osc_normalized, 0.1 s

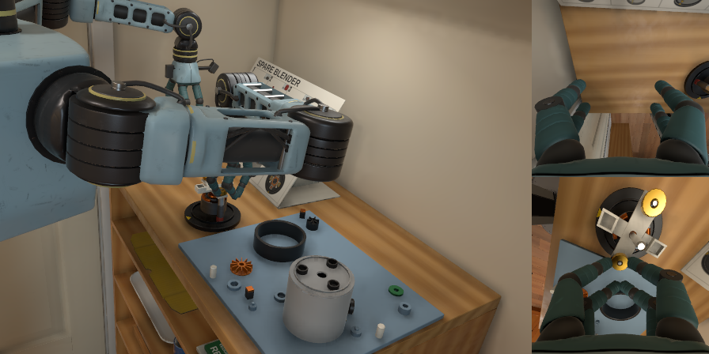R 461 -62 95, 0 0 -100, 99 17 0, 17, tips 18 -17 130, 19 16 130, -19 6 128, -19 -6 128. L 584 234 160, 0 0 -100, -31 -95 1, 91, tips 18 53 131, 19 -54 131, -19 -53 131, -19 53 131. Base. Camera -208 -672 577, 71 55 -44, 65 -75 10

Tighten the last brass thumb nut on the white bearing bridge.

[-0.017, 0.005, -0.001, 0.000, -0.001, -0.268, 0.96, 0.000, 0.000, 0.000, 0.000, -0.008, -0.001, 0.000, 0.000, 0.000, 0.000, 0.000, 0.000, 0.000, 0.000, 0.000, 0.000, 0.000, 0.000, -0.63, 0.000, 0.000, 0.000, 0.000, 0.000, 0.000, 0.000, 0.000, 0.000, 0.000, 0.000, 0.000, 0.000, 0.000, 0.000]
